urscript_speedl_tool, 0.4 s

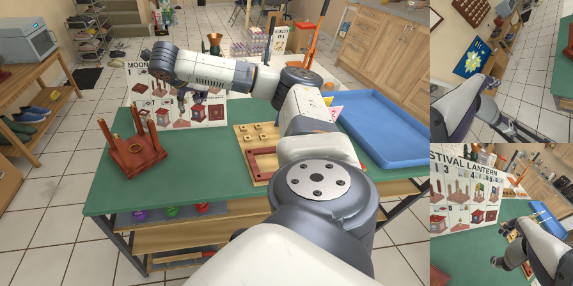R -83 400 600, -9 99 7, 64 0 77, 56, tips 15 11 124, 23 83 125, 6 82 125, -10 40 65, -22 39 59. L -472 348 193, 0 100 0, 81 0 -58, 96, tips 15 12 123, 21 -106 124, 4 -106 125, -13 -107 122, -28 -104 102. Base. Head -54 44. Camera 621, 0 69 72, 100 0 0

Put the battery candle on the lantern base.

speedl(in_tool([-0.209, 0.107, -0.023, 0.00, -0.13, -0.17]), a=5) # right
rq_move(101) # right
set_thumb([0.000, 0.000, 0.000]) # right
set_index([0.000, 0.000, 0.000]) # right
set_middle([0.000, 0.000, 0.000]) # right
set_ring([0.000, 0.000, 0.000]) # right
set_little([0.000, 0.000, 0.000]) # right
speedl(in_tool([0.000, 0.000, 0.000, 0.00, 0.00, 0.00]), a=5) # left
rq_move(0) # left
set_thumb([0.000, 0.000, 0.000]) # left
set_index([0.000, 0.000, 0.000]) # left
set_middle([0.000, 0.000, 0.000]) # left
set_ring([0.000, 0.000, 0.000]) # left
set_little([0.000, 0.000, 0.000]) # left
set_base([0.000, 0.000, 0.000])
set_head([0.00, 0.00])
